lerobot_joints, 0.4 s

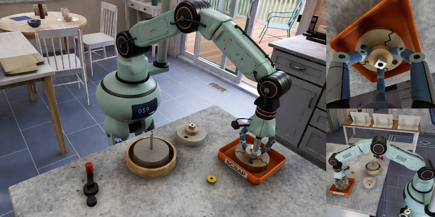R joints -8 52 63 -1 61 -113, 641 84 50, 0 0 -100, -52 86 0, 44, tips 0 -30 146, 26 14 146, -26 15 146. Torso joints 322. Base. Camera 960 -570 617, -66 52 -53, 60 80 5
{"j1.pos": -7.5, "j2.pos": 51.9, "j3.pos": 63.1, "j4.pos": -0.7, "j5.pos": 61.2, "j6.pos": -113.3, "grip.pos": 31, "thumb_x.pos": 0.0, "thumb_y.pos": -30.1, "thumb_z.pos": 145.7, "index_x.pos": 25.9, "index_y.pos": 14.4, "index_z.pos": 145.9, "middle_x.pos": -26.0, "middle_y.pos": 15.2, "middle_z.pos": 145.7, "t1.pos": 321.8, "forward.pos": 0.0, "left.pos": 0.0, "turn_left.pos": 0.0}

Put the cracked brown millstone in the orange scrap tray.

{"j1.pos": -7.5, "j2.pos": 52.2, "j3.pos": 62.9, "j4.pos": -0.7, "j5.pos": 61.3, "j6.pos": -113.4, "grip.pos": 29, "thumb_x.pos": 0.0, "thumb_y.pos": -30.7, "thumb_z.pos": 145.8, "index_x.pos": 26.9, "index_y.pos": 15.0, "index_z.pos": 146.4, "middle_x.pos": -26.6, "middle_y.pos": 15.7, "middle_z.pos": 145.7, "t1.pos": 321.8, "forward.pos": 0.0, "left.pos": 0.0, "turn_left.pos": 0.0}
